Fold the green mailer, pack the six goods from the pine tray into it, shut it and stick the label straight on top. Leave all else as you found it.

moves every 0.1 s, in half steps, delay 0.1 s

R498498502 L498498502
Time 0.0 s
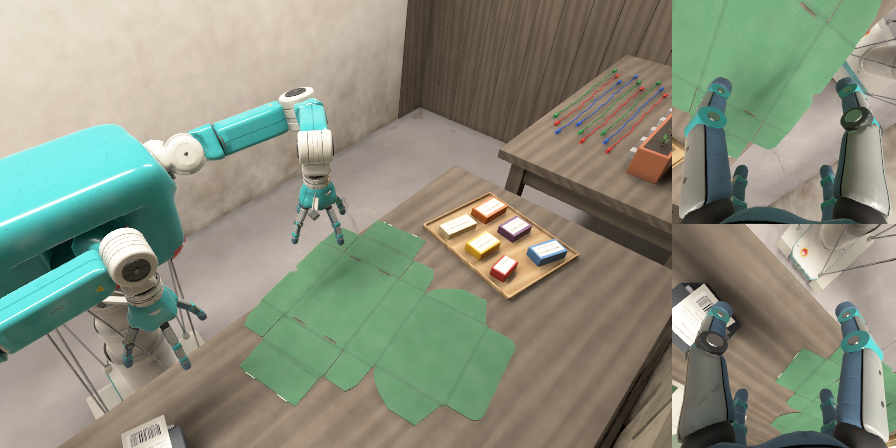C542 R418678370500600501575500566126t500427623i572500623m500572623r428500623e357634332 L485681448500600501426501433126t500573623i573500623m500427623r427500623e473642517

B500500498
B499500493
R500496500 L500496500 B498500485
B498500477
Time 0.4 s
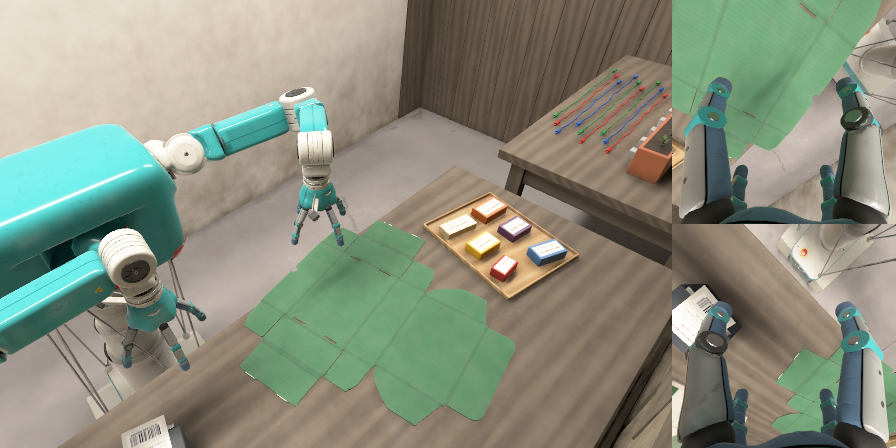C542 R418678369500600501575500566126t500427623i572500623m500572623r428500623e356634332 L485681446500600501425501434126t500573623i573500623m500427623r427500623e473642517

L498496500 B497499471
R498498500 B496498465
B496497457
B495496451
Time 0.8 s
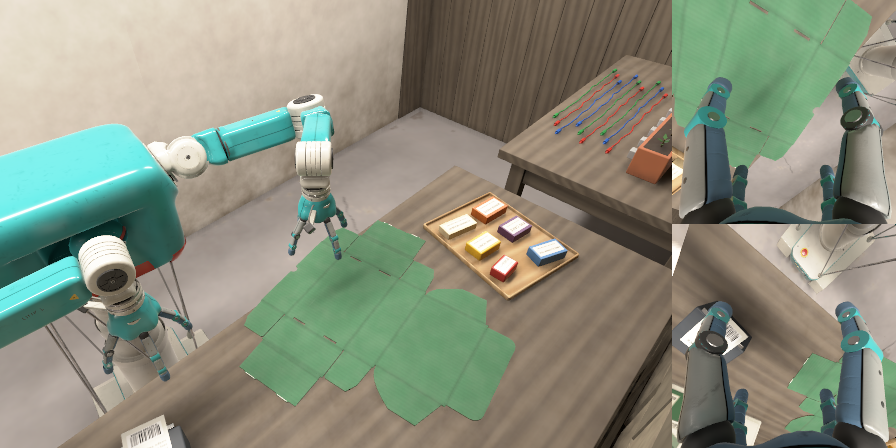C542 R412678365500600501580500560126t500427623i572500623m500572623r428500623e347634333 L485681437500600501420500440126t500573623i573500623m500427623r427500623e478642508

L500498498 B495495445
B494493438
R498498498 B493492433
B493490426
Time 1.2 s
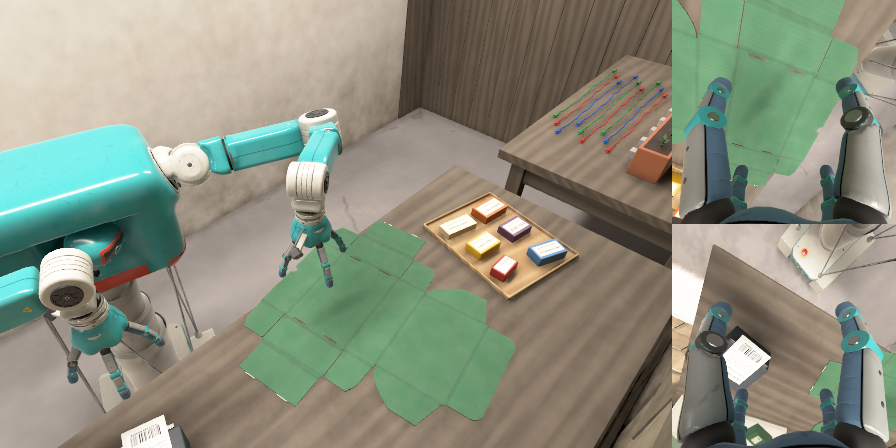C542 R398678358500600501589500546126t500427623i572500623m500572623r428500623e331634336 L482681417500600501411500454126t500573623i573500623m500427623r427500623e486642490

L498498500 B493488419
B494486413
L500498500 B494484408
R498498500 B495482407
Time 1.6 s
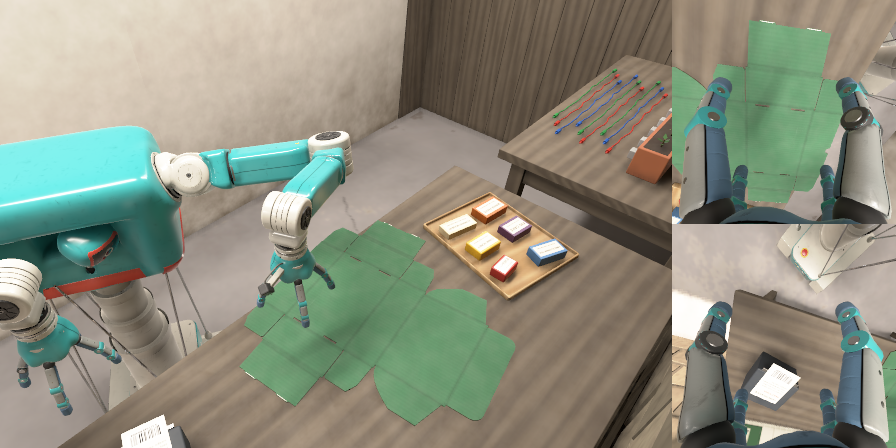C542 R379678353500600501596500527126t500427623i572500623m500572623r428500623e310634345 L473681393500600501404500473126t500573623i573500623m500427623r427500623e493643465

B495480402
L498498500 B495478403
R500498500 B495475404
B494473404
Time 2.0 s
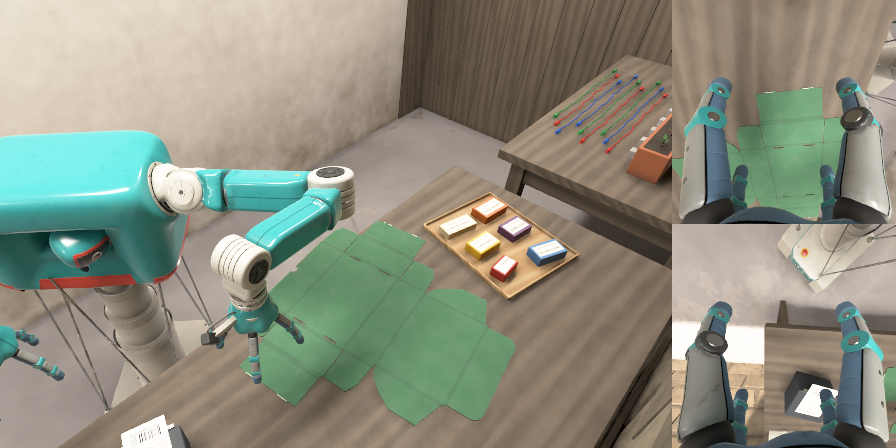C542 R359678350500600501600500505126t500427623i572500623m500572623r428500623e287634359 L460681369500600501400501494126t500573623i573500623m500427623r427500623e494643431

B494470406
L500498502 B494468404
B493465409
B493463413
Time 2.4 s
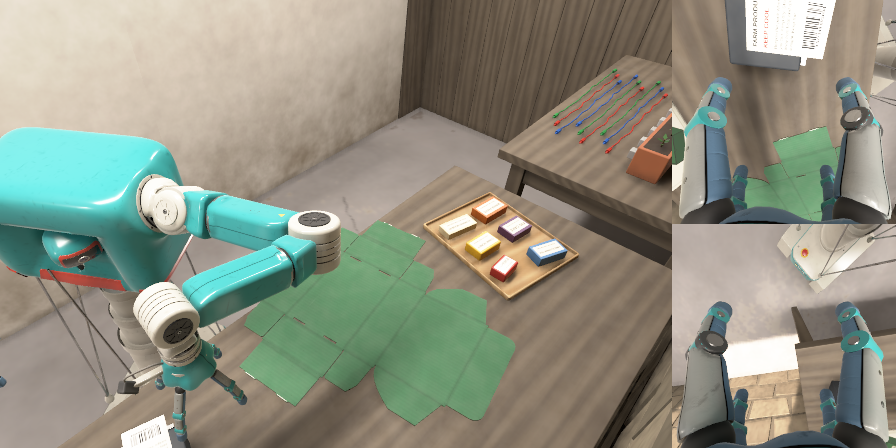C542 R333678351500600501597500478126t500427623i572500623m500572623r428500623e268634378 L435681342501600501402501522126t500573623i573500623m500427623r427500623e486643396

B493460414
B494458420
B494456425
B494452436
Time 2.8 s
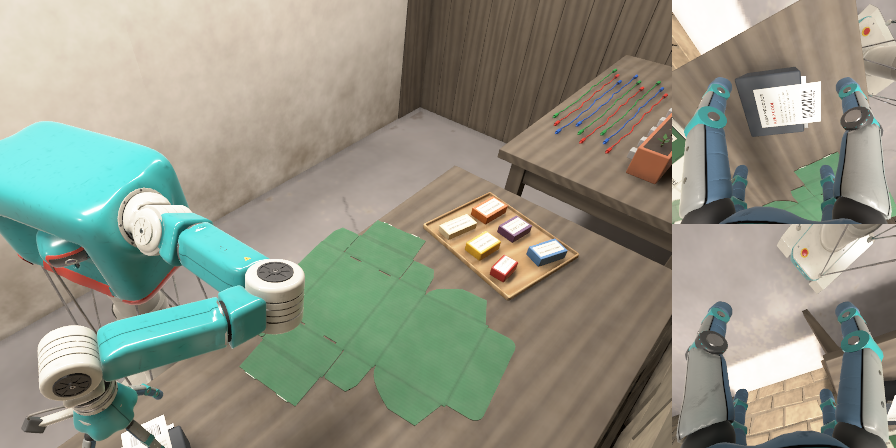C542 R312678358500600500589500455126t500427623i572500623m500572623r428500623e255634398 L409681325501600501410500544126t500573623i573500623m500427623r427500623e472643366

B494450449
L504498502 B494447453
B494446455
B494444463
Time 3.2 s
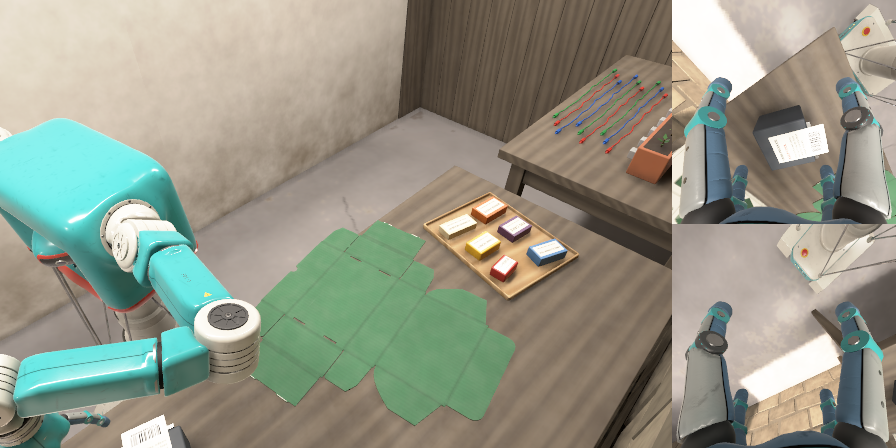C542 R300678364500600500582500443126t500427623i572500623m500572623r428500623e249634415 L392681317501600500417500556126t500573623i573500623m500427623r427500623e456643345

L502496502 B494442471
B494441478
B494440481
B495439485
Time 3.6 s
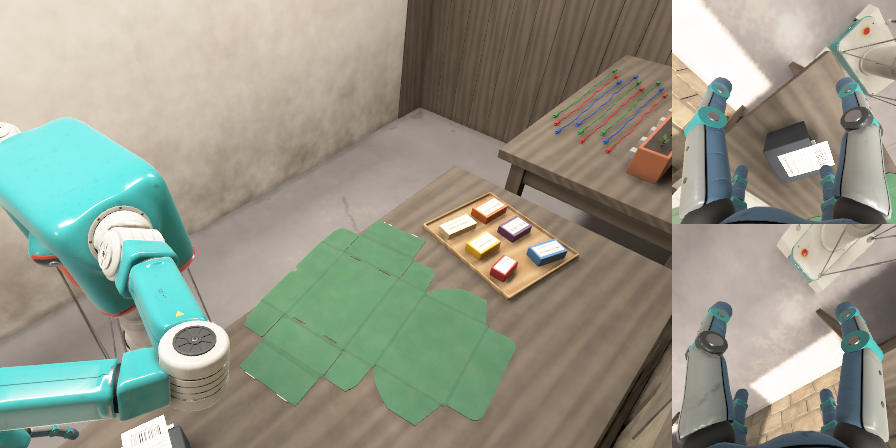C542 R293678368501600500577500436126t500427623i572500623m500572623r428500623e246634424 L380681314501600500423501564126t500573623i573500623m500427623r427500623e447642335

R502498500
hold
L506498500
hold
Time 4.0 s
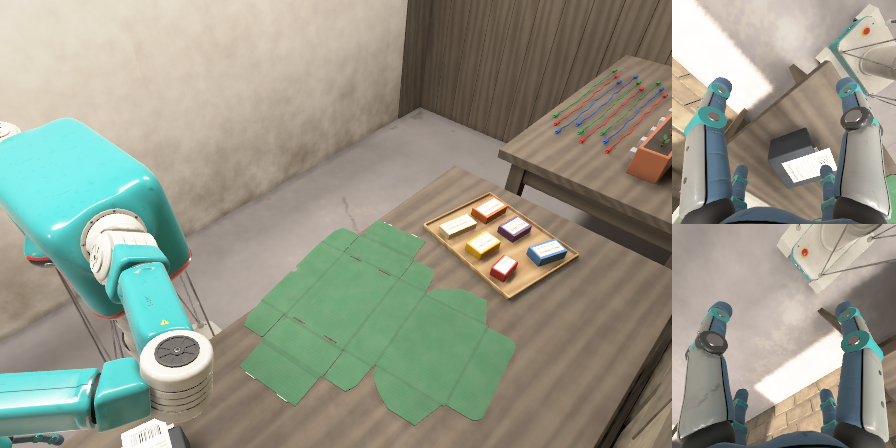C542 R291678368501600501576500435126t500427623i572500623m500572623r428500623e245634426 L377681312501600501424501565126t500573623i573500623m500427623r427500623e443643332

L500496504
hold
hold
hold
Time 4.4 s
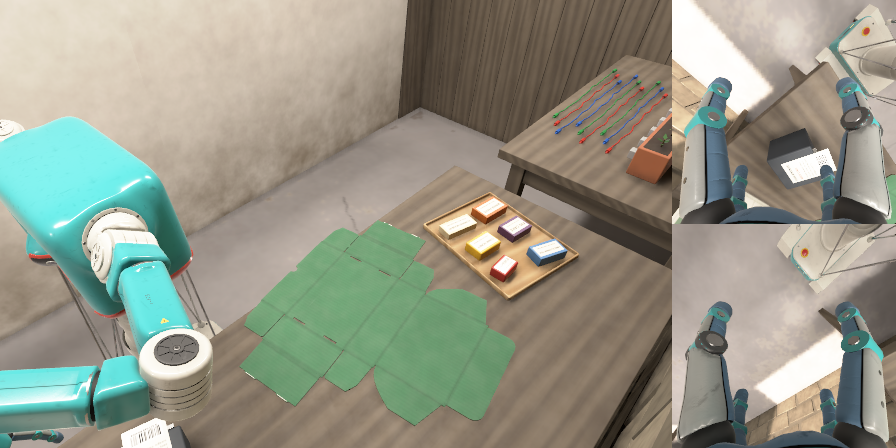C542 R289678371501600500574500433126t500427623i572500623m500572623r428500623e245634428 L373681313501600500426501567126t500573623i573500623m500427623r427500623e442642332

L506496502
hold
L500498502 B500501491
B498501490
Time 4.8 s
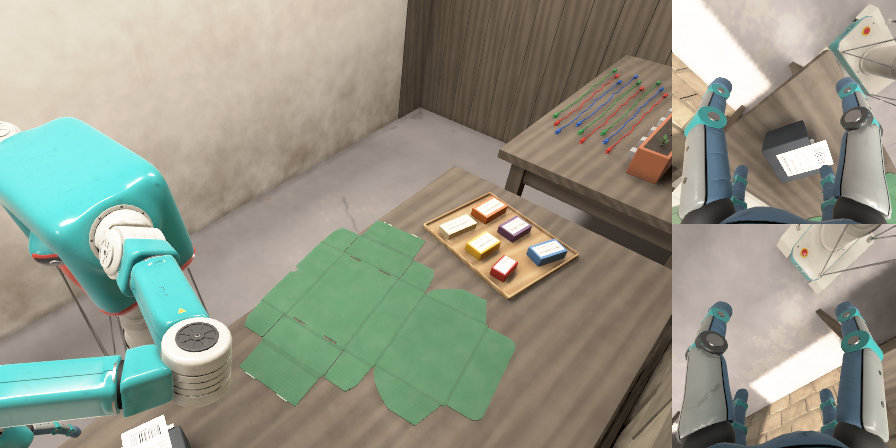C542 R293677369500600500576500435126t500427623i572500623m500572623r428500623e246634423 L379681314501600500423500564126t500573623i573500623m500427623r427500623e447642336

B487502500
B476501512
B469502514
B463502526
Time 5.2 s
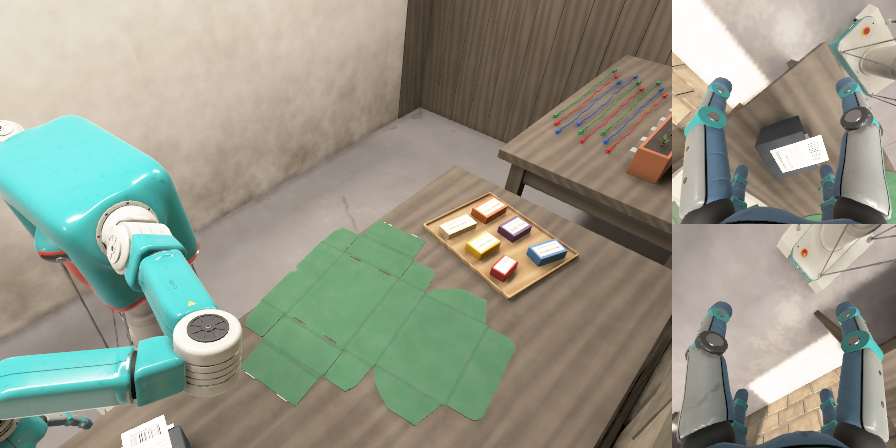C542 R298677372500600500578500437126t500427623i572500623m500572623r428500623e249634425 L385681320501600500422501562126t500573623i573500623m500427623r427500623e451642341

L500500496 B457502538
R504498500 B451502546
B445502553
L502496506 B441503561
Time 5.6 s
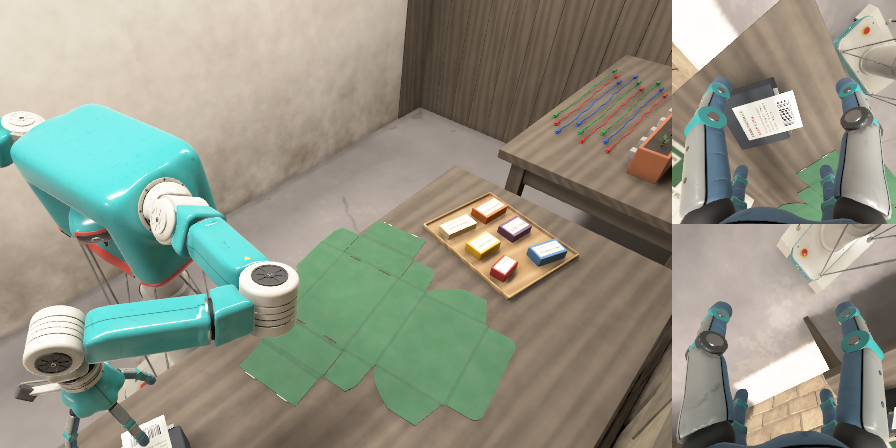C542 R316678383501600501583500445126t500427623i572500623m500572623r428500623e262634432 L408681339501600501416501555126t500573623i573500623m500427623r427500623e470642364

R500498498 L502500500 B437503568
B434502577
L502496502 B431502584
L502496504 B430502587
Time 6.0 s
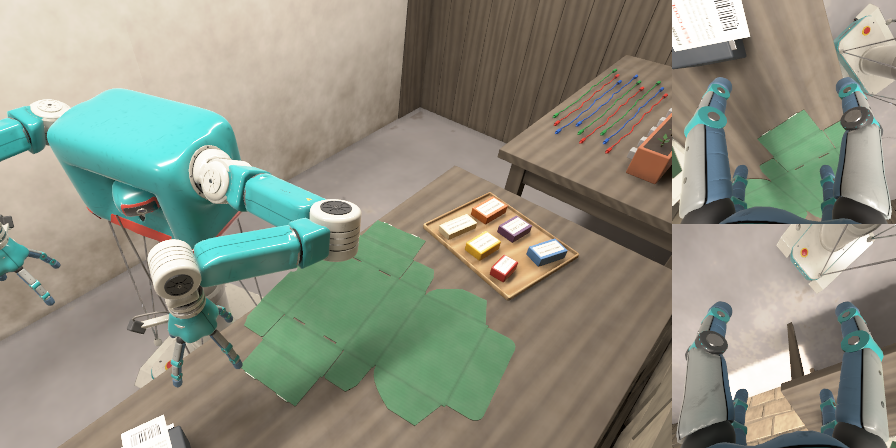C542 R341678402500600501590500457126t500427623i572500623m500572623r428500623e280634443 L439681371501600501410501543126t500573623i573500623m500427623r427500623e495642403

B430502589
R500498500 B431502590
B433502588
B437503585
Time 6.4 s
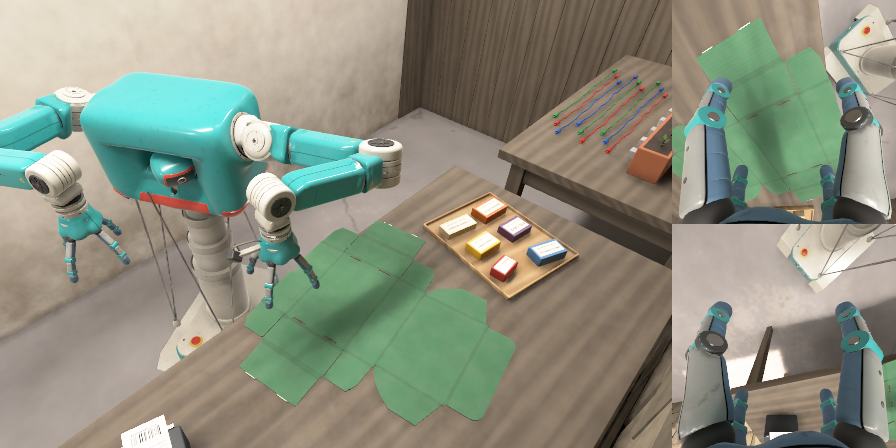C542 R368678426500600500596500473126t500427623i572500623m500572623r428500623e301634456 L470681413501600501403500526126t500573623i573500623m500427623r427500623e520642455

B440503585
B444504581
B448504576
B454505570
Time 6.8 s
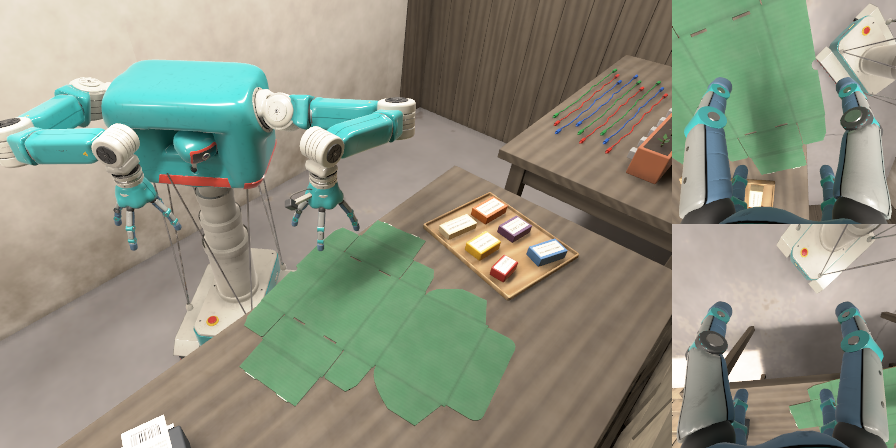C542 R388678450500600500599500489126t500427623i572500623m500572623r428500623e317634469 L490681453501600501401500511126t500573623i573500623m500427623r427500623e533642503

B460506564
L498498498 B467506559
R498498500 B474507552
B482507545
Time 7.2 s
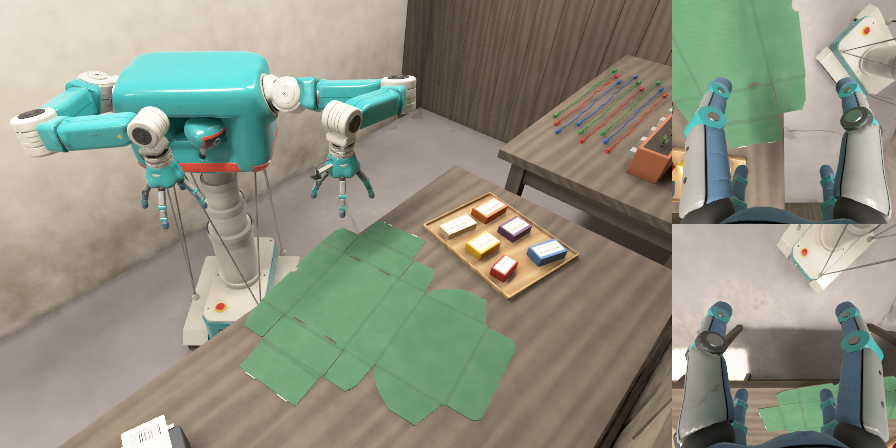C542 R398678466500600500600500498126t500427623i572500623m500572623r428500623e326634479 L499681478500600501400500501126t500573623i573500623m500427623r427500623e538642535

B491508538
B499509528
B507509521
R498498498 L498498498 B514510522
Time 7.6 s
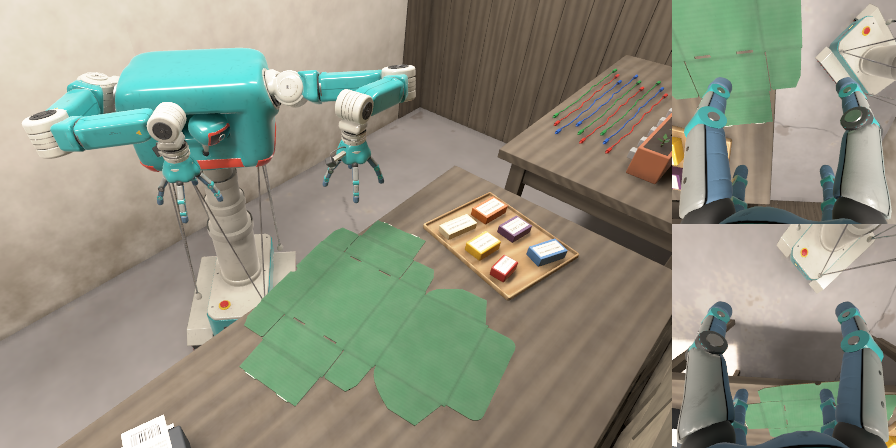C542 R407678469500600500600500508126t500427623i572500623m500572623r428500623e334634477 L507681491500600501400500492126t500573623i573500623m500427623r427500623e539642552

B522511523
B529512526
B534513535
B539514544
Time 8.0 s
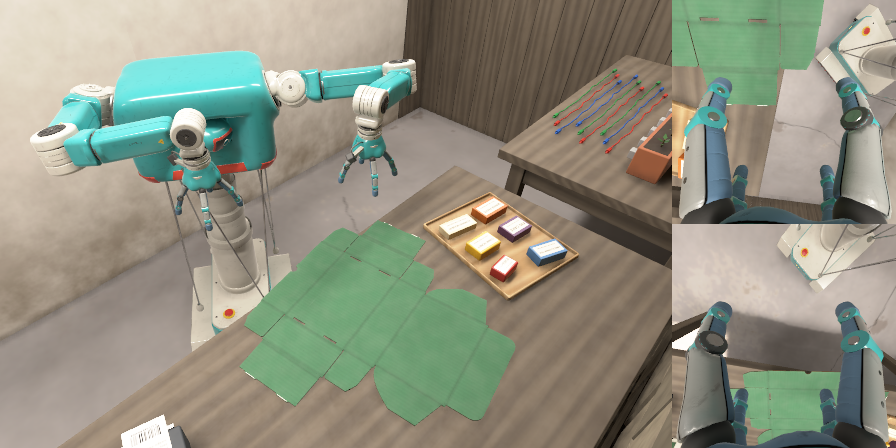C542 R421678460500600501598500521126t500427623i572500623m500572623r428500623e347634461 L517681496500600501402501478126t500573623i573500623m500427623r427500623e541642561

B543516550
B546517554
R502500500 B547518556
B547520555
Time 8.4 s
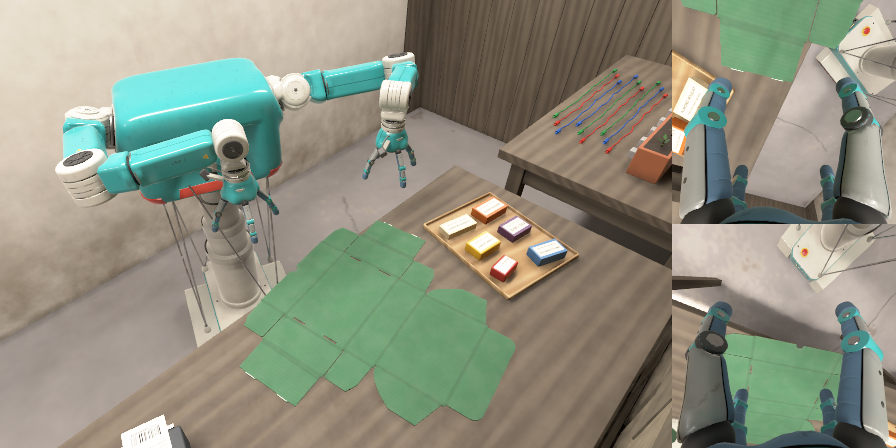C542 R447678449500600501591500542126t500427623i572500623m500572623r428500623e372634435 L533681504500600501409501458126t500573623i573500623m500427623r427500623e542642573

L502498502 B545522552
B543524548
B539526541
B533527533
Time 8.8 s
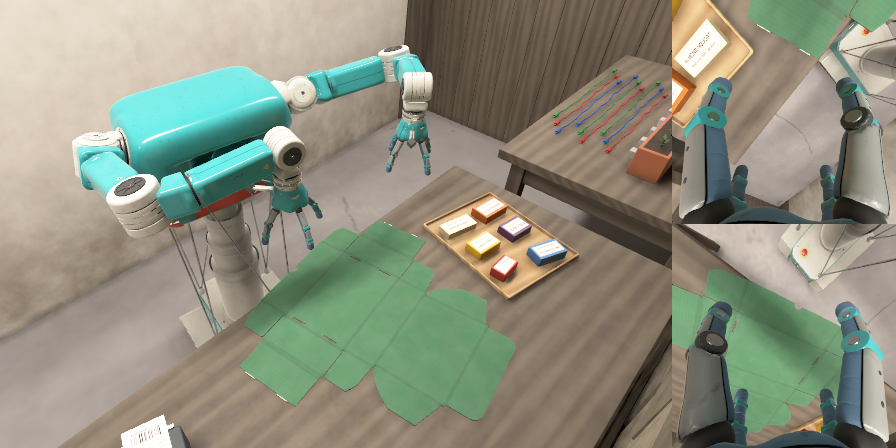C542 R474678443500600501580500560126t500427623i572500623m500572623r428500623e406634412 L547681515500600501421501439126t500573623i573500623m500427623r427500623e540642585

B527529523
L498496500 B520530512
B512532502
R496496502 B504533490
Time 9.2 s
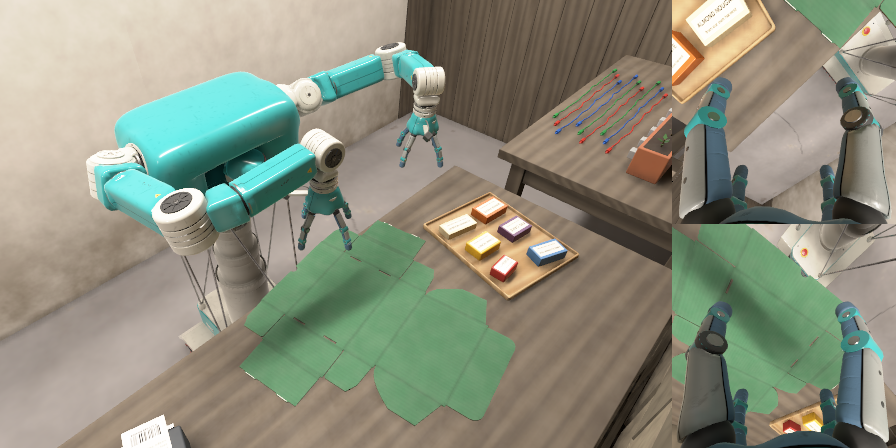C542 R491678441499600501572500570126t500427623i572500623m500572623r428500623e429634401 L554681522500600501429500430126t500573623i573500623m500427623r427500623e538642591

hold
hold
hold
hold
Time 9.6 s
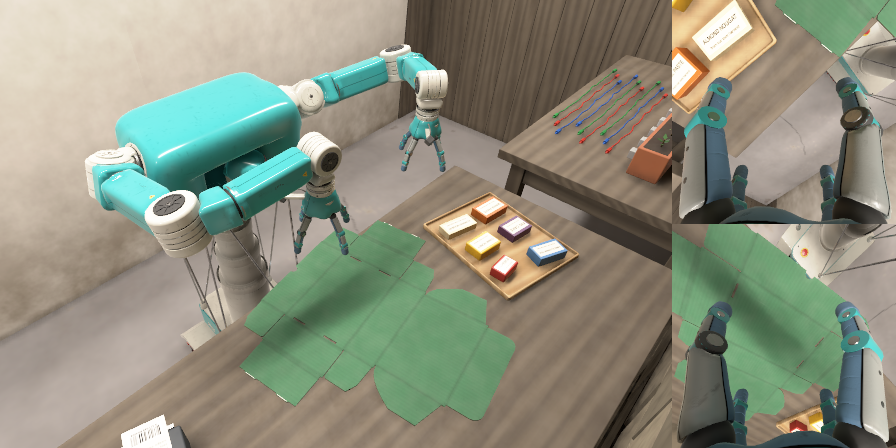C542 R488678438500600501574500567126t500427623i572500623m500572623r428500623e427634400 L554681517500600501426501433126t500573623i573500623m500427623r427500623e542642586

hold
hold
hold
hold
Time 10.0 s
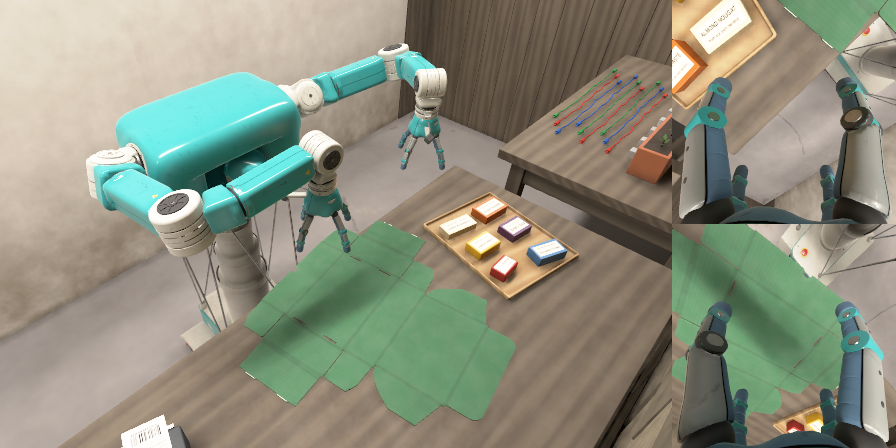C542 R489678439500600501573500568126t500427623i572500623m500572623r428500623e428634400 L554681519500600501427501431126t500573623i573500623m500427623r427500623e540642588

hold
R492508476498532502500 L485522454502494504500e527530454 B500500500
R485518452496564504500 L469546406506488508500e549546405
R485526440496576504500 L463554382508486508500e547540383
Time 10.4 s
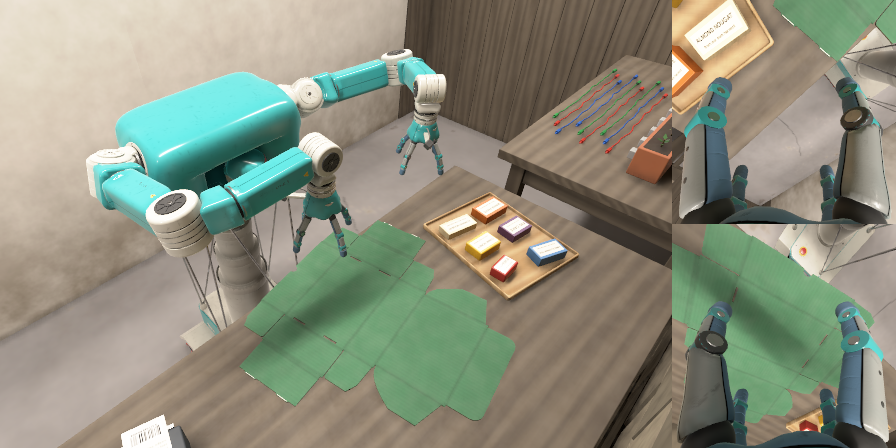C542 R488679436499600499583501555126t500427623i572500623m500572623r428500623e427634399 L552685512498600502429500429126t500573623i573500623m500427623r427500623e543645584

R483524440494578504500 L461554384506486508500e535534380
R481520446494578504500 L461552390506486508500e523526384
R483520444494578504500 L463552390506488508500e511530382
R483522442496576504500 L463552386506488508500
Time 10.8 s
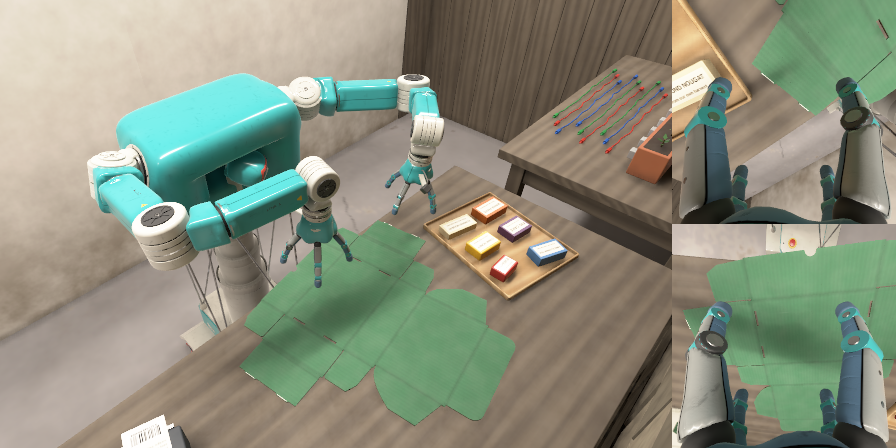C542 R485685423494600497600506499126t500427623i572500623m500572623r428500623e422637394 L543697487491599508437500422126t500573623i573500623m500427623r427500623e551653558

R483524444496576504500 L465552396504488508500
R483522444494576506500 L479532438502492504500
R483520444494576506500 L492506480
R483520446494576504500
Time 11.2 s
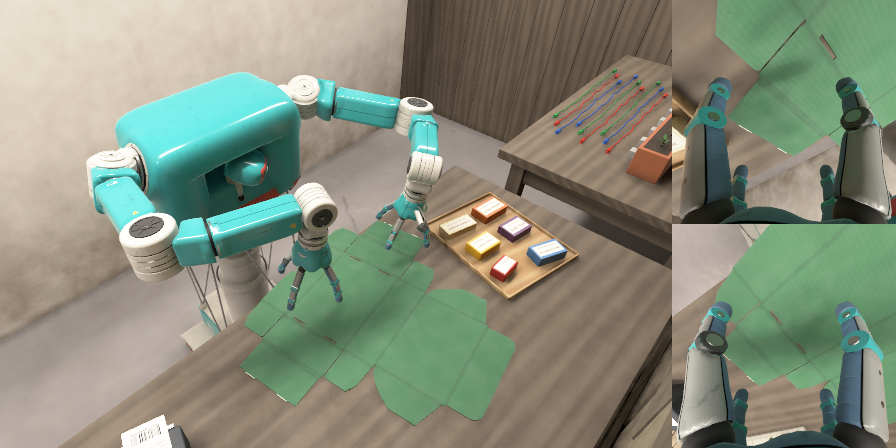C542 R481691410489599498583508445126t500427623i572500623m500572623r428500623e417639390 L537706469486598511442501418126t500573623i573500623m500427623r427500623e550660537

R483522444494578504500
R483524442496578504500e478506486
R483522442496576504500
R483520444494576504500
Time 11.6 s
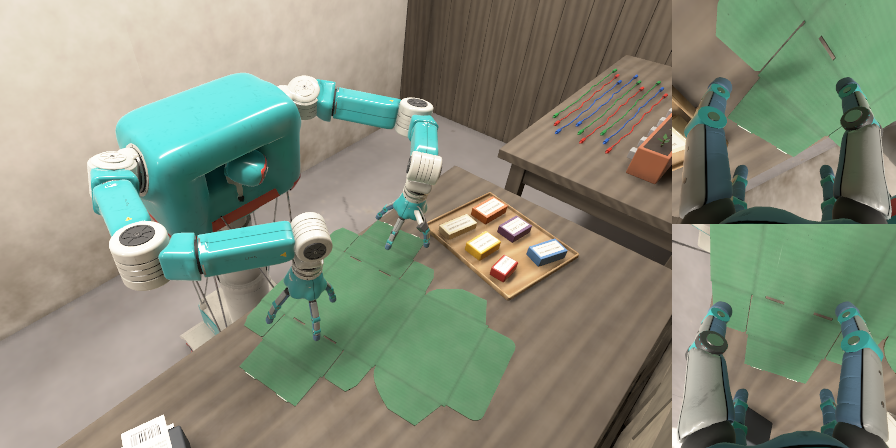C542 R478696399486599502544508411126t500427623i572500623m500572623r428500623e413641387 L537706469486599510442500418126t500573623i573500623m500427623r427500623e550660536

R483520444494576504500
R483524444494576504500
R483522444494576504500
R483522444494576504500
